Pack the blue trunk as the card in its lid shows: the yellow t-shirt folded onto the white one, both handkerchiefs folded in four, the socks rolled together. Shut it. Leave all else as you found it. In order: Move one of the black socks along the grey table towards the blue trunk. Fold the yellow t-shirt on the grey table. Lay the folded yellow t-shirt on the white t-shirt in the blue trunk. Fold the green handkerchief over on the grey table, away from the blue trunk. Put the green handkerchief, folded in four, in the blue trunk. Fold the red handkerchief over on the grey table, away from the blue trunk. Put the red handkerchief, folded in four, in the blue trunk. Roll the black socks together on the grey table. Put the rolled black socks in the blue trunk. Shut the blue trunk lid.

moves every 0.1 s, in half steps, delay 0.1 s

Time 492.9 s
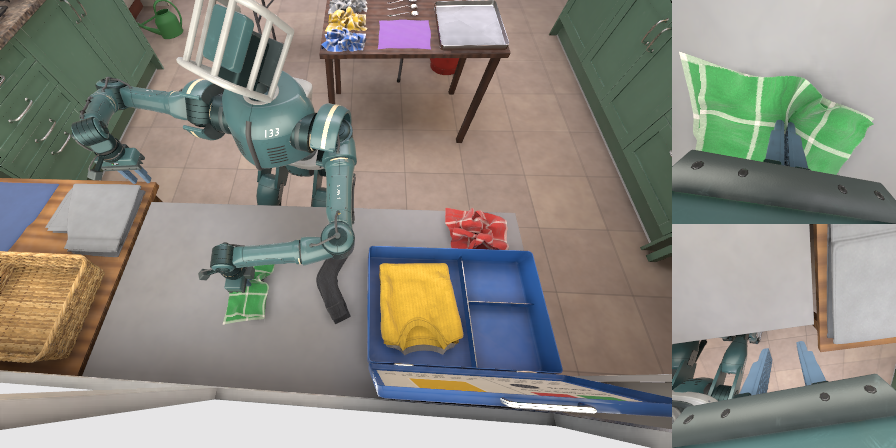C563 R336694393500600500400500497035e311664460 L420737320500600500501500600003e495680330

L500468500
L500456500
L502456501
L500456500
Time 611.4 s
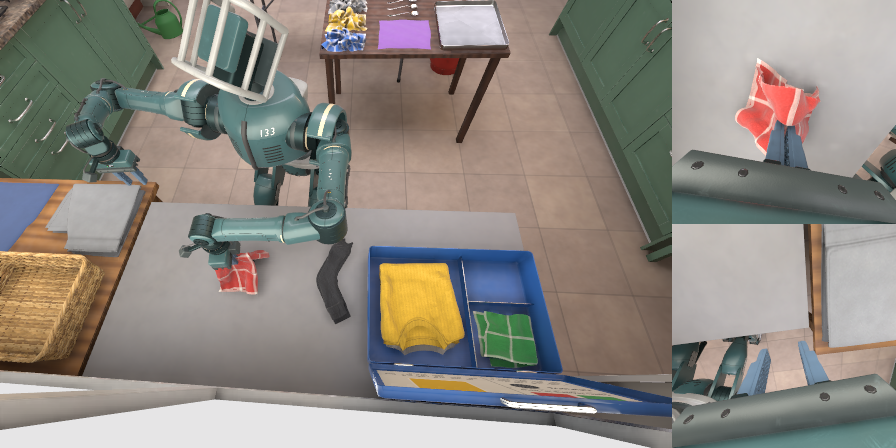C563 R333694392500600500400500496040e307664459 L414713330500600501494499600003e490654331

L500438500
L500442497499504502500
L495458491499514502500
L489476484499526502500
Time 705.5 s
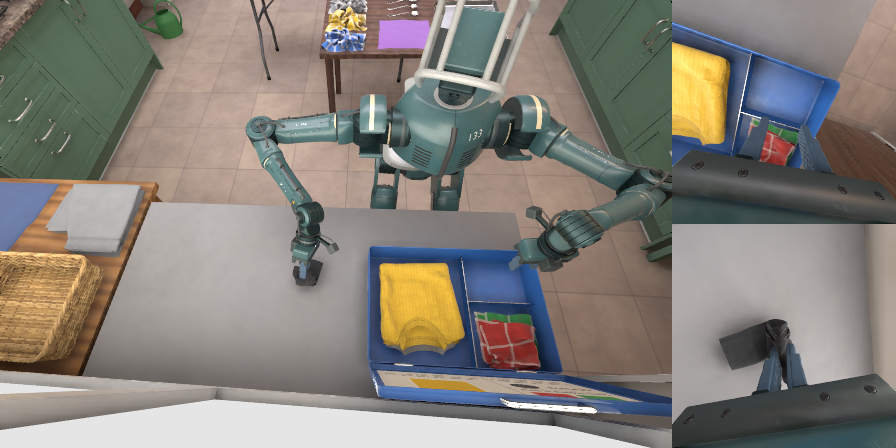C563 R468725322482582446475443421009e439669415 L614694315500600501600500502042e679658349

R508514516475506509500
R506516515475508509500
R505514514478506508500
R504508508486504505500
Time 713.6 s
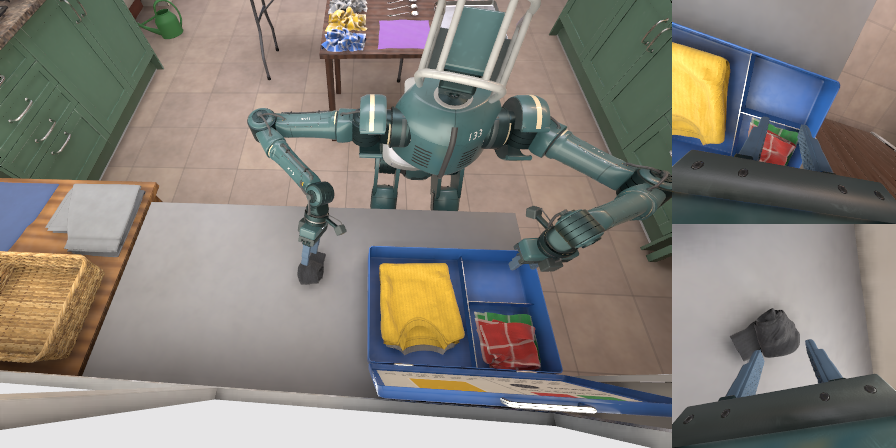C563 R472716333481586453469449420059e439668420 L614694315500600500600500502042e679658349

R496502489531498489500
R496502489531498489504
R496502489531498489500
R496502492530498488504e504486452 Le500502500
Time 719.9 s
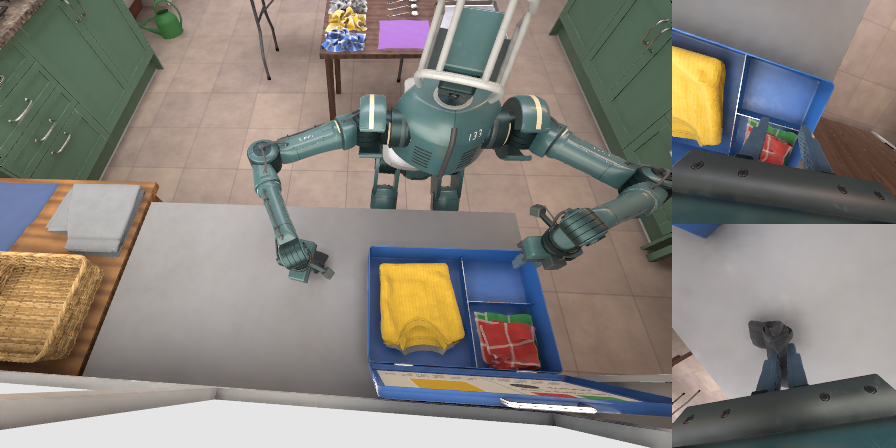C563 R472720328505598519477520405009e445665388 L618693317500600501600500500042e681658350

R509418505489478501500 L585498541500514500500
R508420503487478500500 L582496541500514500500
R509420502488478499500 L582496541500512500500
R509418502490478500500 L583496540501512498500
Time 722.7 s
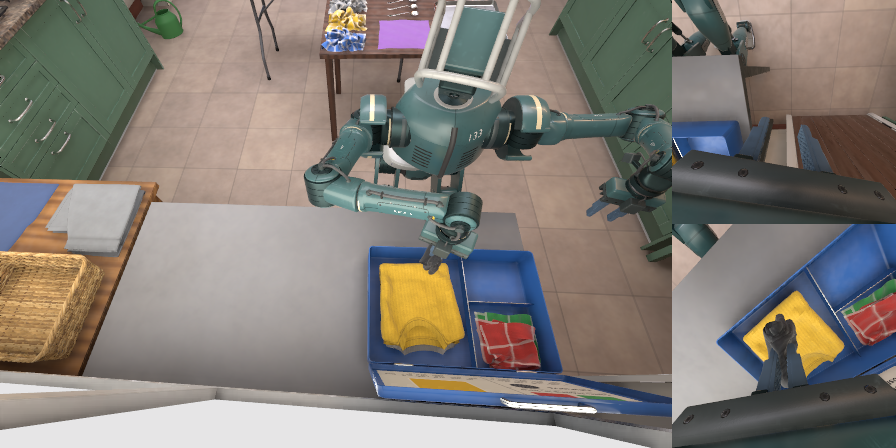C563 R560682321502600500590499456009e489643349 L675691349500600500595500468042e709667410

R590510492498474496500e573498481
R591510494498474496500
R591510494498476496500
R591510494498476496500
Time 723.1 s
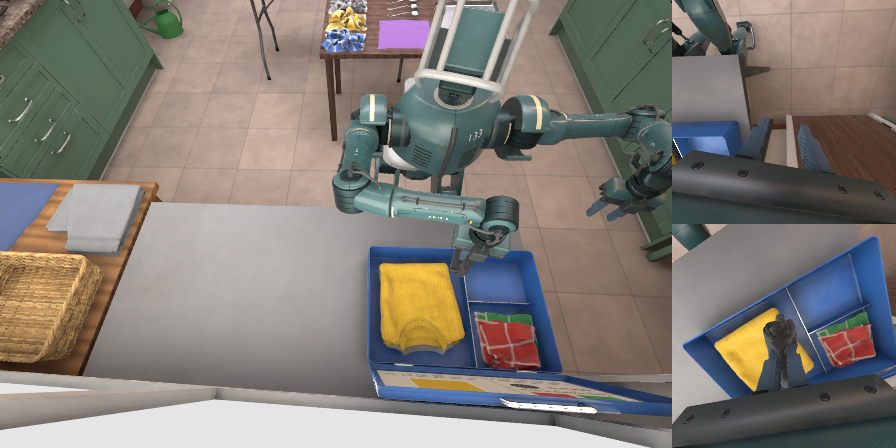C563 R581684319504600500596496474009e509644343 L675691349500600500595500468042e709667410

R589510493498476496500
R589510493498474496500
R583510494498476496500e578504505
R554506496498484496500
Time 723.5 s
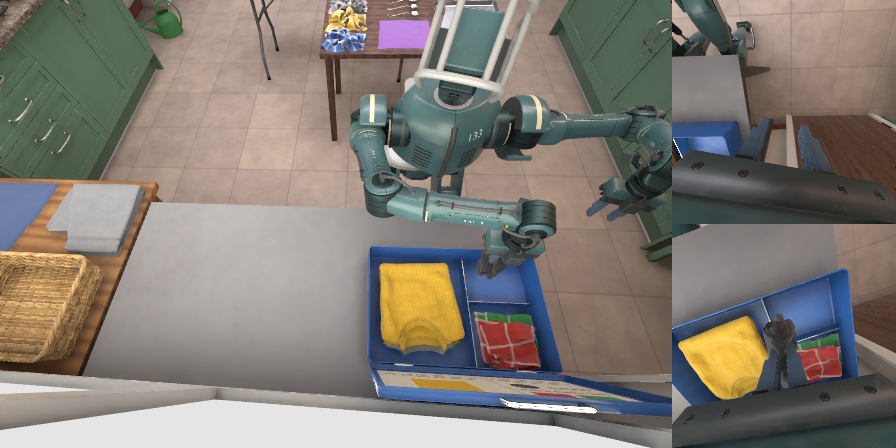C563 R600686318507600500599493491009e527646343 L675691349500600500595500468042e709667410

hold
hold
hold
R502500501
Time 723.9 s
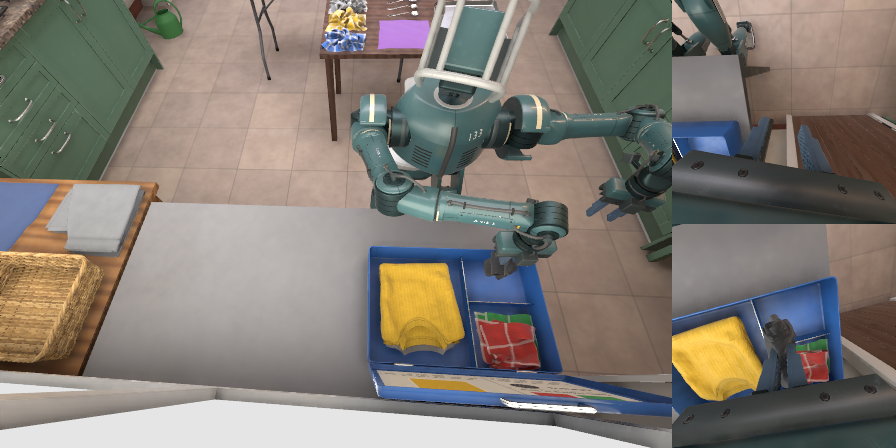C563 R602686317508600500599492494009e528646343 L675691349500600500595500468042e709667410

hold
hold
hold
hold
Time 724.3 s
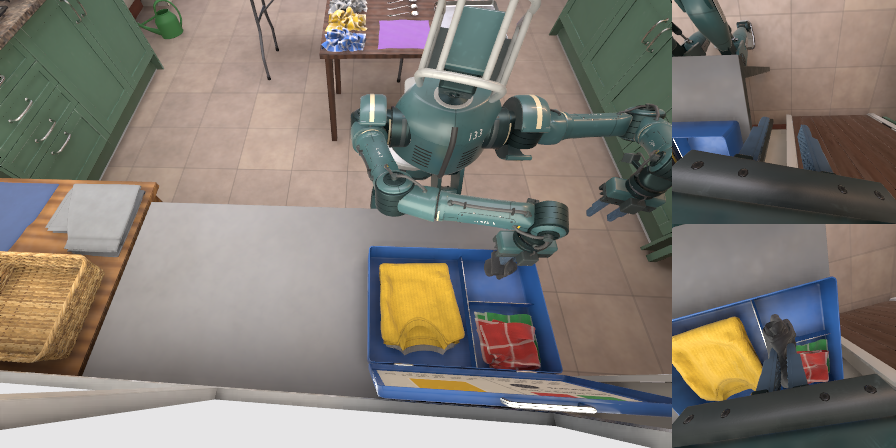C563 R602686318508600500599492493009e529646343 L675691349500600500595500468042e709667410

hold
hold
hold
hold
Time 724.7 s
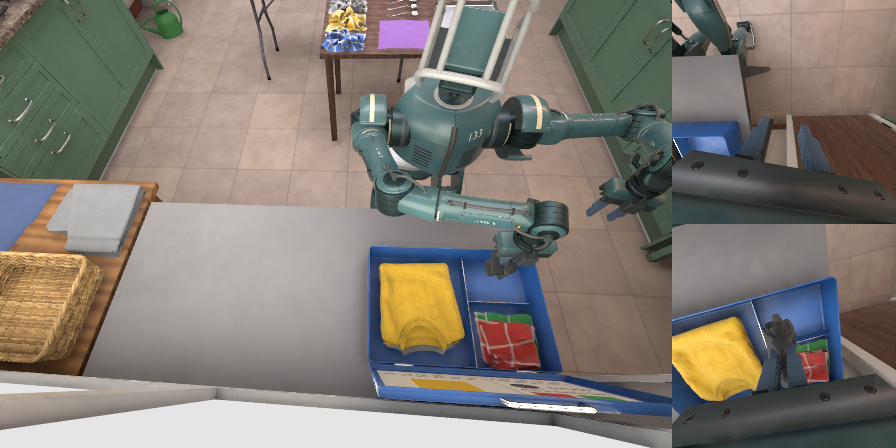C563 R602686318508600500599492493009e529646343 L675691349500600500595500468042e709667410

hold
hold
hold
hold
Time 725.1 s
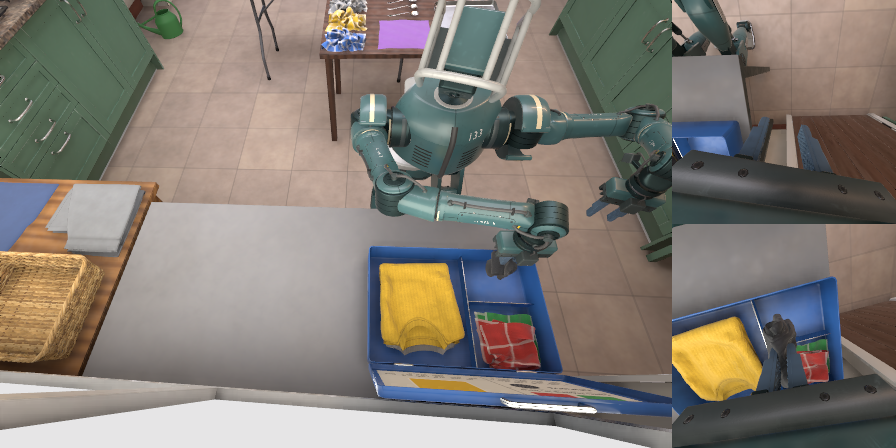C563 R602686318508600500599492493009e529646343 L675691349500600500595500468042e709667410

hold
R496528499
R492556501
R490570500
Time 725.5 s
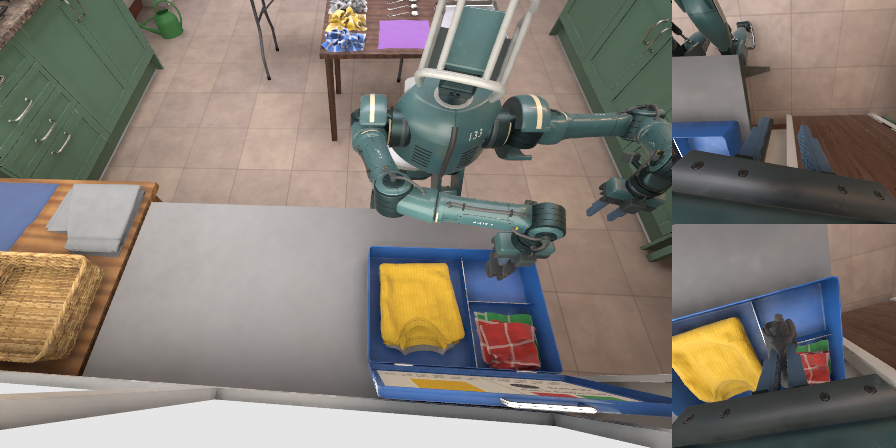C563 R602690318508600500599492493009e528647343 L675691349500600500595500468042e709667410

R490568500
R492568501e485526493
R493564502e489524494
R510546500
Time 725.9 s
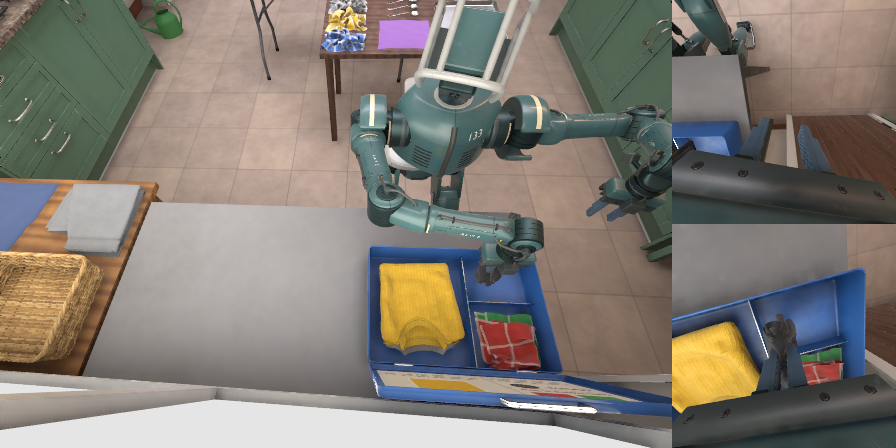C563 R600705318508600500599492493009e524654341 L675691349500600500595500468042e709667410

R527530498
R537522498498498499500
R538520497498500496500
R538522497499500494500
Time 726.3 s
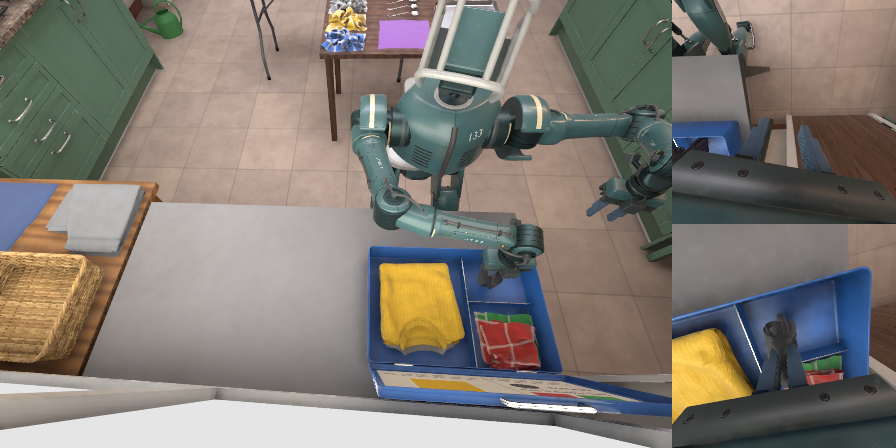C563 R606712317509600500599491493009e530659341 L675691349500600500595500468042e709667410

R538524497499498494500
R540524498498498493500
R537524498499500492500
R534526499499500492500
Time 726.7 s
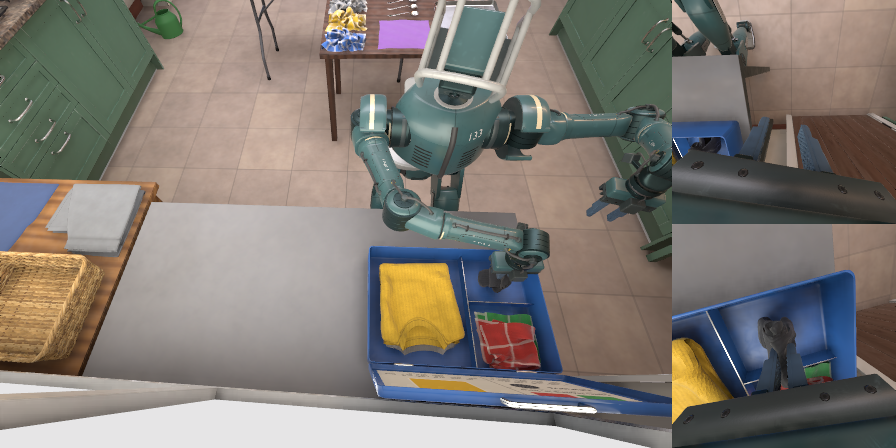C563 R613716317513599499599487493009e534662342 L675691349500600500595500468042e709667410

R531526496499498492500
R531528499499498492500
R530526498499498492500
R524524498499498492500
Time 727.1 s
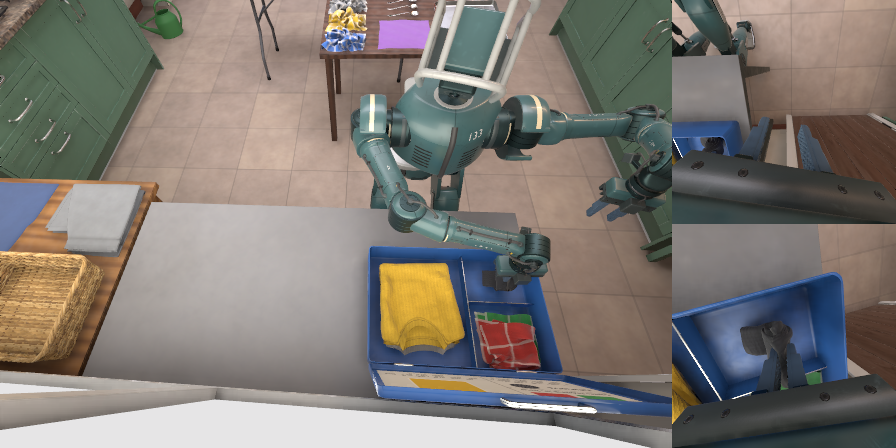C563 R620722316518598499598482493009e539666342 L675691349500600500595500468042e709667410

R518520499499500492500
R516520499499500492500
R514518498
R508512499498498496500e503500500
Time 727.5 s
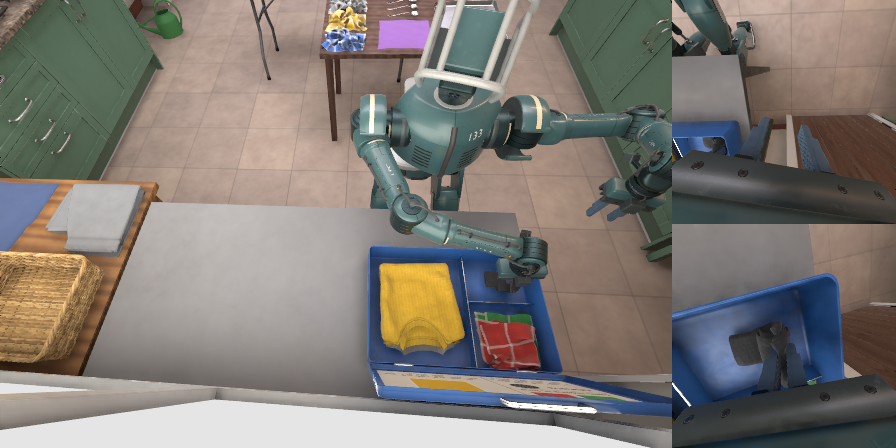C563 R624726316524597499597476493009e540670343 L675691349500600500595500468042e709667410

hold
hold
R500498500501500498500
hold
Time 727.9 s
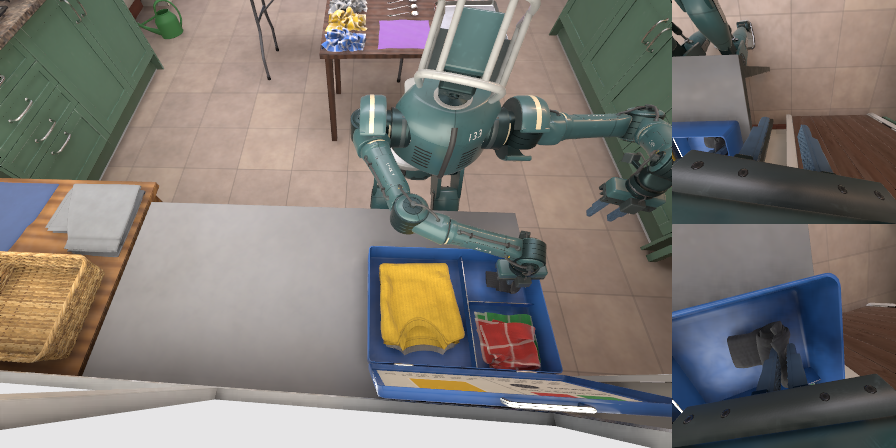C563 R624727316525597498597475494009e541670343 L675691349500600500595500468042e709667410

hold
hold
hold
R494496501499498494500
R490492503499498489500
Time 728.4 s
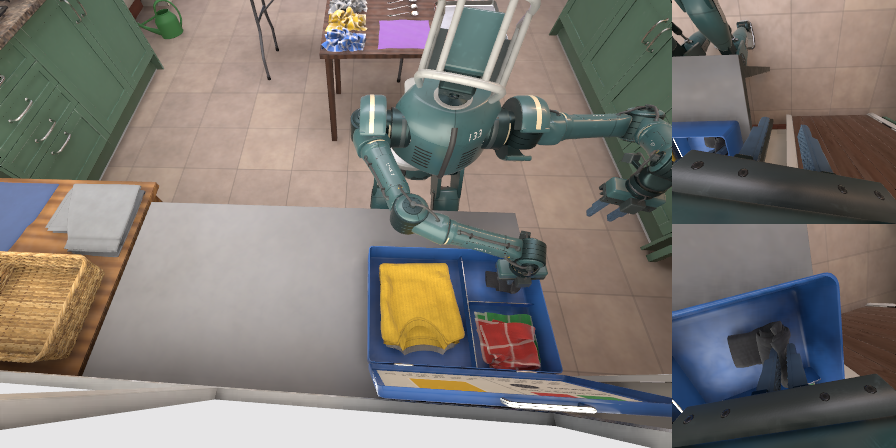C563 R625727316525597498597475494009e540670343 L675691349500600500595500468042e709667410

R489488501500500487500
R489488501500500487500
R486488502499500484500
R480492502498500480500
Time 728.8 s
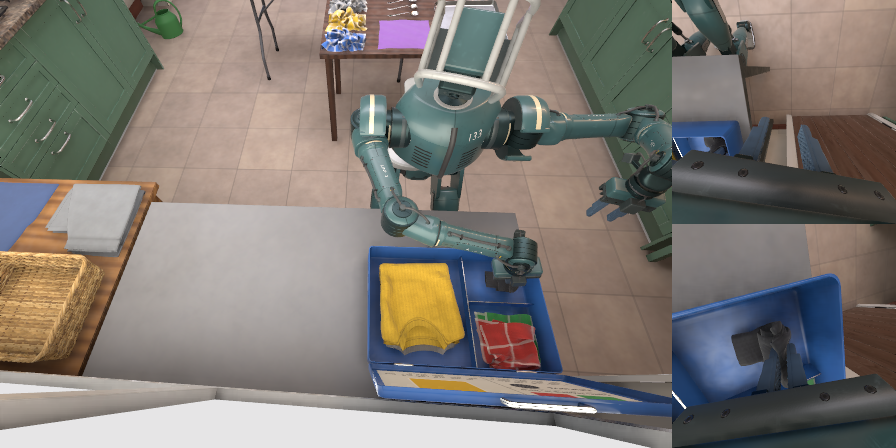C563 R622725316532595498594468494009e533670341 L675691349500600500595500468042e709667410

R479492504497502478500
R479492504498502476500
R480498502498502476500
R480506502498500476500
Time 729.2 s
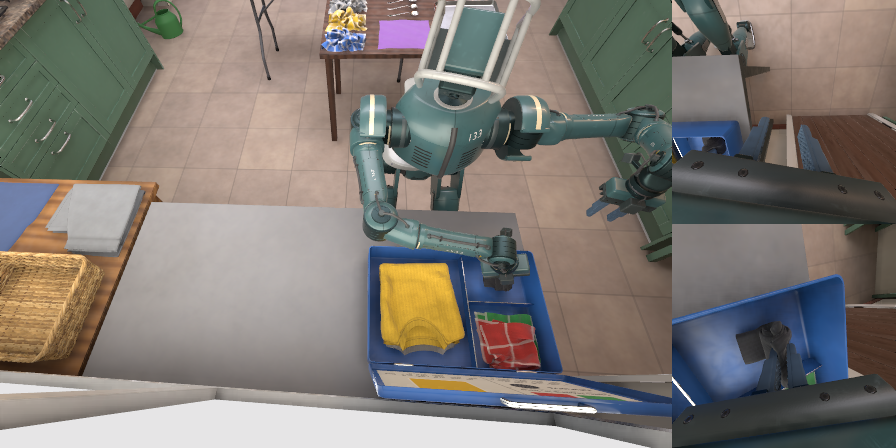C563 R618723317546589496588454493009e520673340 L675691349500600500595500468042e709667410

R482508504498502476500
R481508505498502476500
R482510504498502476500
R480514502497502478500
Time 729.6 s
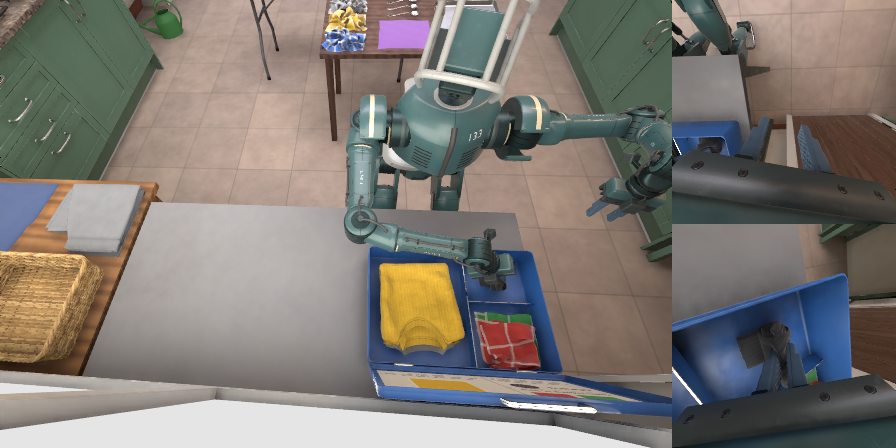C563 R614724318560580494579440492009e508679341 L675691349500600500595500468042e709667410

R482516501497502478500
R483514502496502479500
R490510503498500486500
R496504502499500494500
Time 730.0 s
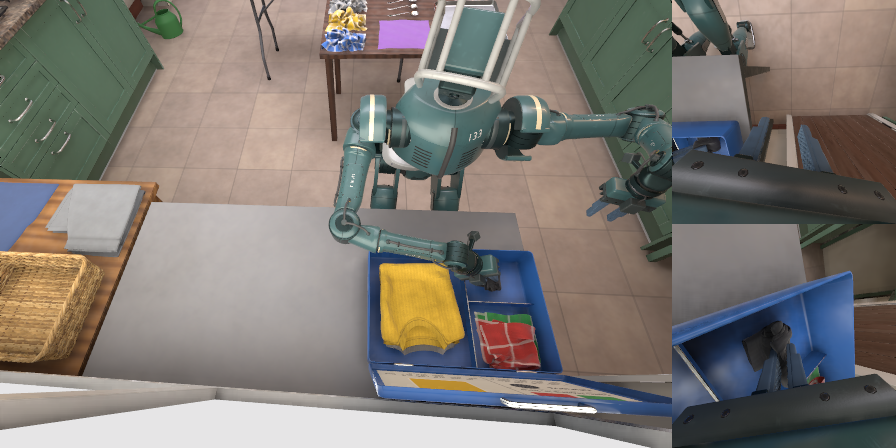C563 R610727318572569492569428492009e499687344 L675691349500600500595500468042e709667410

hold
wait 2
R500500500500500500500
hold
hold
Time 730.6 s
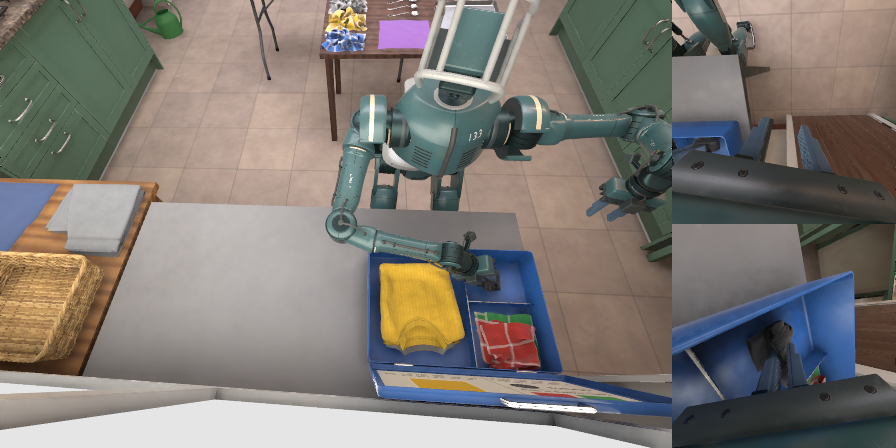C563 R610727318573568491568427492009e497688344 L675691349500600500595500468042e709667410

hold
R500504500500500500500
R498506499500500503505
R498506499
R500502500500500500510
R502500501500500500500
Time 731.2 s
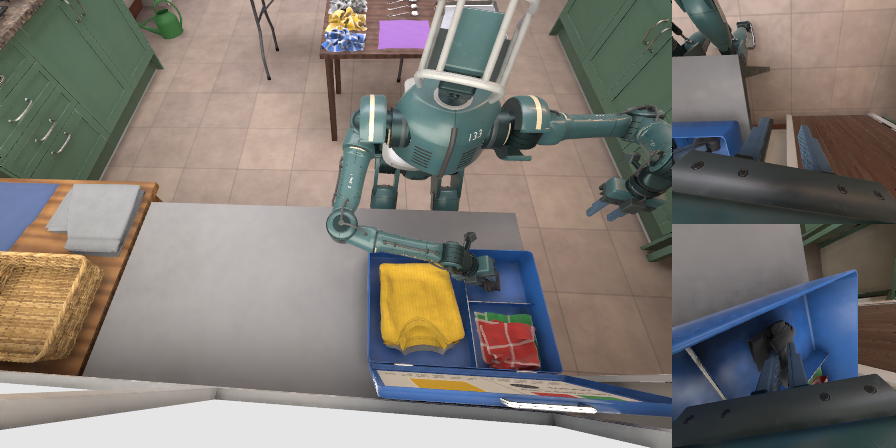C563 R610728318572569492569428492017e498688344 L675691349500600500595500468042e709667410

R500500500500500500490e501492498
hold
R500500500
hold
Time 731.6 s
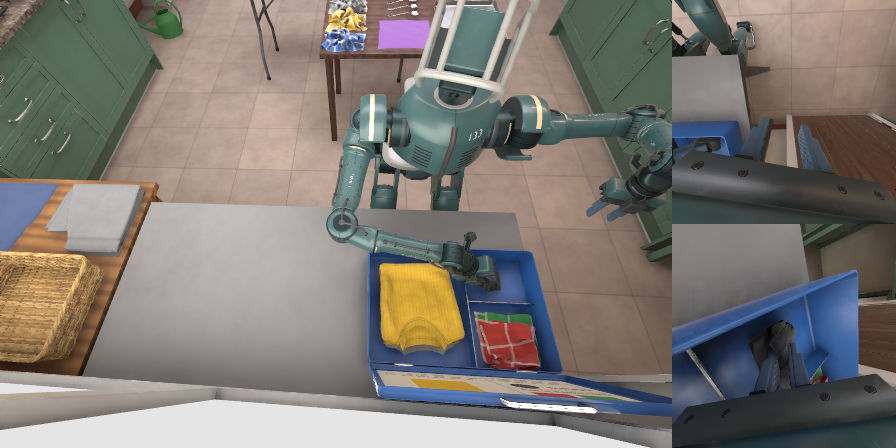C563 R610728318572569492569428492012e498687344 L675691349500600500595500468042e709667410

R500500500500500500504
hold
R501498498500500500506
hold
